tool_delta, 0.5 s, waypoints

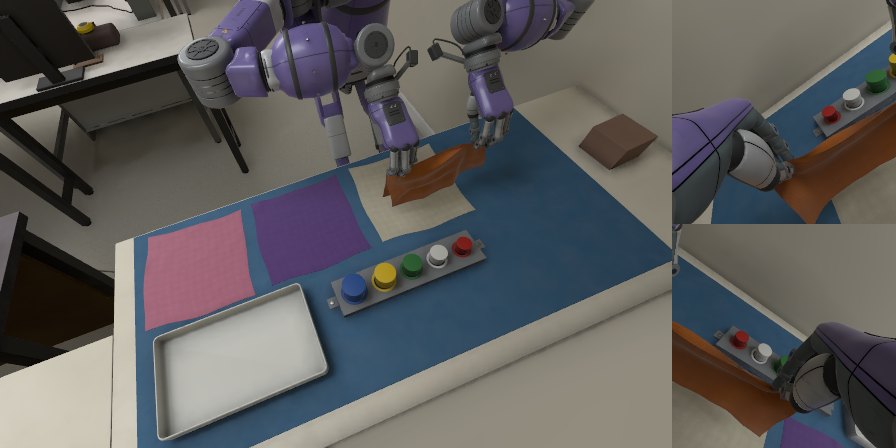R 91 501 457, 2 100 -5, 34 -6 -94, 0, tips 13 53 119, 22 55 125, 4 59 124, -13 55 122. L 259 501 517, 2 100 -6, -34 6 94, 0, tips 16 -47 122, 20 -60 126, 4 -60 123, -13 -55 122. Base. Camera 674, -7 84 53, 100 9 0

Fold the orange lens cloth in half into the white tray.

R447504498498500500500t504506497i499491497m500498499r500500500 L552497498502500499500t502488495i500513496m500502499r500499500 B500500500
